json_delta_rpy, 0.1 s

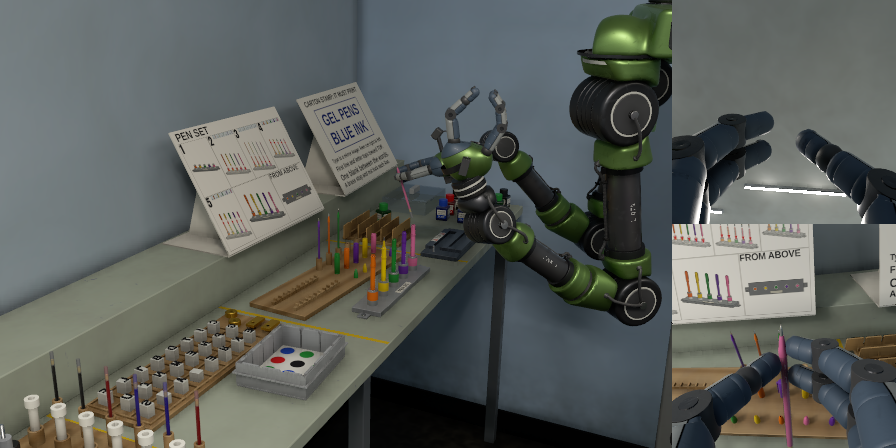R 568 19 1097, 94 -1 -34, -1 -100 0, 3, tips 0 -11 145, 12 10 147, -12 9 147. L 277 387 1348, -22 2 98, 95 23 21, 16, tips 0 17 145, 12 -16 146, -12 -16 147. Base. Camera -95 1711 1545, 42 -85 -30, -90 -44 0

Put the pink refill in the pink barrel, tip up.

{"right": {"position": {"x": -1.3, "y": -0.1, "z": -3.5}, "rotation": {"roll": -0.3, "pitch": -0.2, "yaw": 0.0}, "grip": 0.00}}
